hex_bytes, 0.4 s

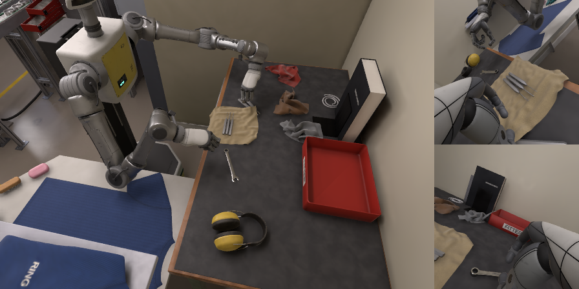R -32 798 627, 36 91 19, 93 -33 -19, 8, tips 17 34 123, 18 69 124, 7 47 80, -11 44 71. L 139 836 947, 5 100 -6, 38 3 92, 10, tips 17 -32 122, 18 -70 124, 7 -47 80, -11 -44 71. Base. Camera 1820, -1 78 62, 100 1 0

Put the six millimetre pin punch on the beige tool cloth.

800800800800800800EC38008008008008008008008008008008008007E190084C8377C6B28E65800800800800800800800800800800800800800800800
